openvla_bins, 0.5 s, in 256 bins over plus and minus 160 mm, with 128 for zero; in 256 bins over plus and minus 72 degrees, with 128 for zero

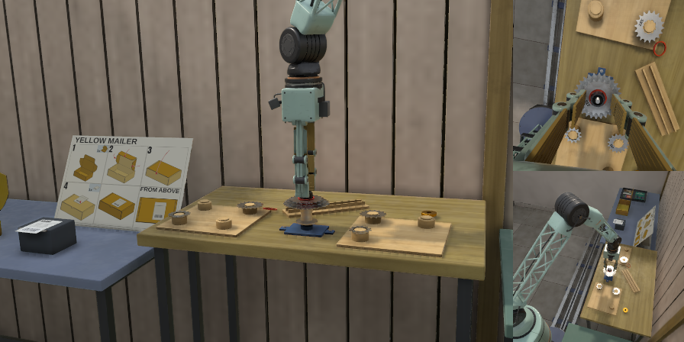R 121 32 1448, 3 98 21, 32 -21 92, 56. Base. Camera 463, -4 -98 -21

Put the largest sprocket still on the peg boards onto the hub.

83 118 177 127 109 124 131 128 128 128
